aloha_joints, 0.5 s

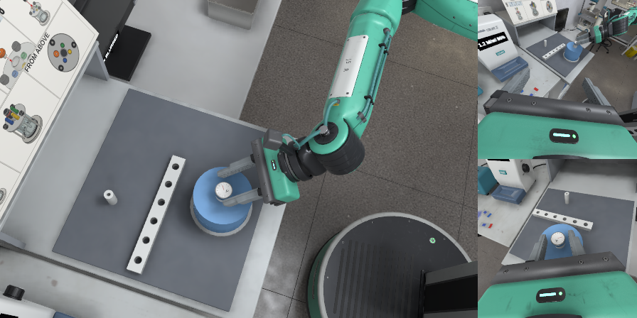R joints 75 28 -86 112 27 -67 -110, 642 11 137, 74 32 -59, 40 -92 0, 44. L joints 21 53 15 101 -73 87 -43, 560 427 268, 43 -80 -43, -88 -47 0, 110. Torso joints 691. Camera 629 253 909, 1 -36 -93, -97 -21 7
[0.367, 0.917, 0.265, 1.755, -1.276, 1.521, -0.757, 1.00, 1.302, 0.495, -1.504, 1.952, 0.472, -1.165, -1.928, 0.40, 0.691]

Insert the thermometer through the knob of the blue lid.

[0.368, 0.917, 0.264, 1.754, -1.276, 1.521, -0.758, 1.00, 1.396, 0.578, -1.439, 2.186, 0.596, -1.330, -1.896, 0.73, 0.691]
